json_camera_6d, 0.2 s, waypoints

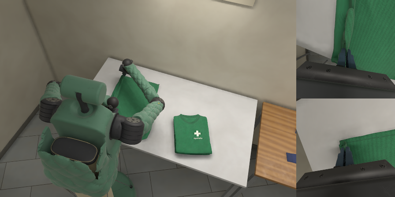R -222 -226 2326, -21 36 91, 93 36 7, 3. L -313 139 1995, -26 52 81, 92 39 4, 5. Base. Camera 2609, 2 -60 -80
{"right": {"position": [-0.222, -0.226, 2.326], "rotation": [0.309, -0.860, 0.406, 0.929, 0.365, 0.067], "gripper": 0.003}, "left": {"position": [-0.313, 0.139, 1.995], "rotation": [0.298, -0.757, 0.581, 0.918, 0.394, 0.043], "gripper": 0.005}, "base": [0.000, 0.000, 0.000]}

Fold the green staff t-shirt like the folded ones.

{"right": {"position": [-0.212, -0.218, 2.332], "rotation": [0.314, -0.858, 0.407, 0.922, 0.378, 0.087], "gripper": 0.000}, "left": {"position": [-0.293, 0.155, 2.009], "rotation": [0.297, -0.751, 0.590, 0.910, 0.409, 0.062], "gripper": 0.006}, "base": [0.000, 0.000, 0.000]}
